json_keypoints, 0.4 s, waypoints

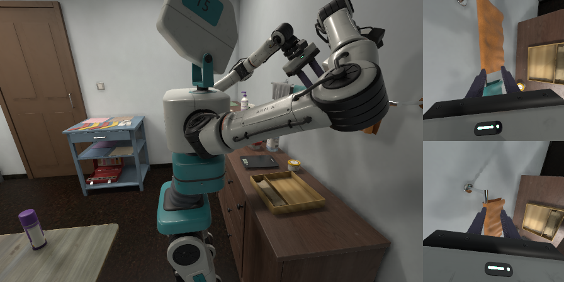R 537 -196 507, 66 11 -74, -75 14 -64, 42. L 540 10 501, 64 -15 -75, -77 -10 -63, 44. Base. Camera -10 -725 588, 14 93 -35, 99 -15 -2
{"right": {"points": [457.7, -210.0, 596.3, 560.0, -200.6, 526.9, 513.5, -192.1, 487.1]}, "left": {"points": [462.8, 27.5, 591.6, 515.2, 6.6, 481.0, 564.3, 12.7, 521.5]}, "base": [0.0, 0.0, 0.000]}

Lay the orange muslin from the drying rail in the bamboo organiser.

{"right": {"points": [478.3, -209.4, 603.7, 582.1, -200.9, 536.6, 536.5, -192.2, 495.7]}, "left": {"points": [487.1, 26.3, 602.8, 544.9, 5.9, 495.4, 589.4, 11.7, 534.7]}}
